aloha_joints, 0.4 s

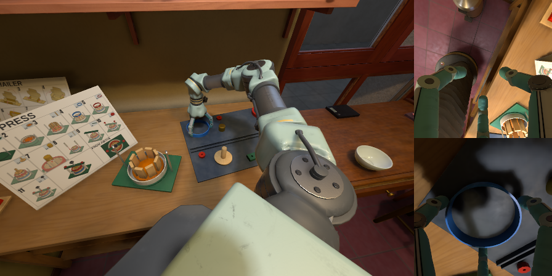R joints 92 59 -115 71 -104 80 3, 519 -498 32, 0 0 -100, -96 27 0, 121, tips 0 -68 147, 59 34 146, -60 34 146. L joints 96 54 -82 106 -128 125 19, 473 294 218, 0 0 -100, 98 18 0, 60, tips 0 38 147, 33 -19 147, -33 -19 146. Torso joints 370. Base. Head -49 46. Camera 79 -62 586, 45 -52 -72, -76 -65 0
[1.669, 0.938, -1.437, 1.847, -2.233, 2.190, 0.334, 0.42, 0.000, 0.038, 0.147, 0.033, -0.019, 0.147, -0.033, -0.019, 0.146, 1.611, 1.024, -2.015, 1.237, -1.809, 1.405, 0.050, 0.85, 0.000, -0.068, 0.147, 0.059, 0.034, 0.146, -0.060, 0.034, 0.146, 0.370, 0.000, 0.000, 0.000, -0.857, 0.803]

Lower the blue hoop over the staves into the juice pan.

[1.669, 0.938, -1.437, 1.847, -2.233, 2.190, 0.334, 0.42, 0.000, 0.039, 0.147, 0.033, -0.019, 0.147, -0.033, -0.019, 0.146, 1.611, 1.024, -2.015, 1.237, -1.809, 1.405, 0.050, 0.71, 0.000, -0.050, 0.148, 0.033, 0.019, 0.147, -0.033, 0.019, 0.148, 0.370, 0.000, 0.000, 0.000, -0.856, 0.803]
